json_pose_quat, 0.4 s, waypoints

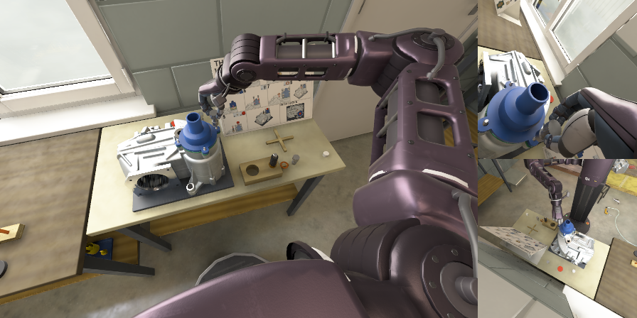R 509 -97 981, 0 0 -100, 84 54 0, 18, tips 12 24 104, 20 55 105, 6 56 105, -9 36 47, -19 36 42. Base. Head -20 57. Camera 117 -27 1347, 52 -19 -84, -34 -94 0
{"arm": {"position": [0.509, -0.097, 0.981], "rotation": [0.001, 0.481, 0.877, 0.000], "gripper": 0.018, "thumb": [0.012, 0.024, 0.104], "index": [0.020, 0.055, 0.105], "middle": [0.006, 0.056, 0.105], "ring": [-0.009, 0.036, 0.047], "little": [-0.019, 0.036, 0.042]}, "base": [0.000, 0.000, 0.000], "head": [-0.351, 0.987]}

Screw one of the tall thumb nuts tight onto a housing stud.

{"arm": {"position": [0.508, -0.096, 0.978], "rotation": [-0.002, 0.485, 0.874, 0.002], "gripper": 0.003, "thumb": [0.014, 0.039, 0.099], "index": [0.019, 0.047, 0.103], "middle": [0.005, 0.049, 0.103], "ring": [-0.009, 0.036, 0.046], "little": [-0.018, 0.035, 0.043]}}
